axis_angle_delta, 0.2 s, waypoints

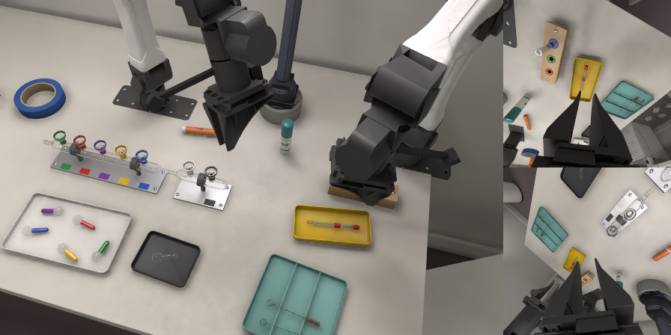R 269 -43 184, 25 29 -92, -60 -70 -39, 26. L 272 224 128, 5 -14 -99, 98 18 3, 22. Camera 715 130 776, -56 -16 -81, -27 96 0

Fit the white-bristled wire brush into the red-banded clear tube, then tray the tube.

done
